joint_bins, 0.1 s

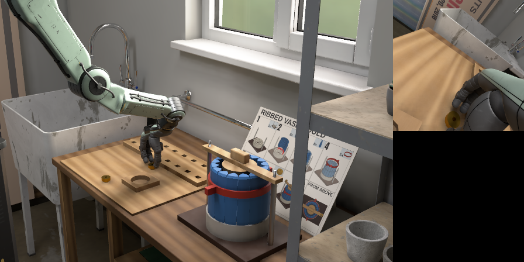R joints 13 24 46 39 -70 -96, 599 7 41, -1 0 -100, 35 94 0, 39, tips 19 26 149, 31 84 150, 8 85 150, -13 48 80. Torso joints 831. Camera -701 -1155 814, 75 56 -35, 59 -80 0

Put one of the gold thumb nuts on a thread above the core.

128 130 121 129 132 125 69 128 129 128 128 126 128 128 127 128 128 128 128 128
